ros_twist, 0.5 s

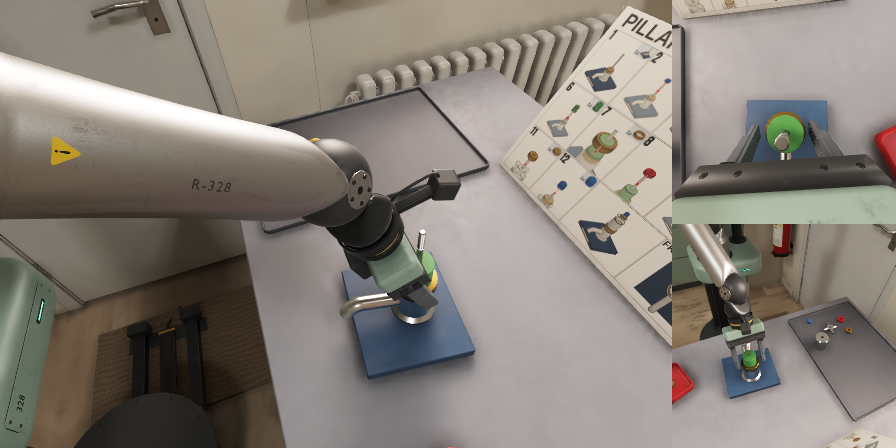R 673 -55 97, 43 -2 -90, -2 -100 1, 69. Base. Camera 527 -292 530, 13 63 -76, 95 -31 -9

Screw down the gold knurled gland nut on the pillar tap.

twist: {linear: {x: 0.001, y: -0.001, z: 0.002}, angular: {x: -0.01, y: 0.00, z: 0.40}}
gripper: {position: 0.029}
cmd_vel: {linear: {x: 0.000, y: 0.000}, angular: {z: 0.000}}
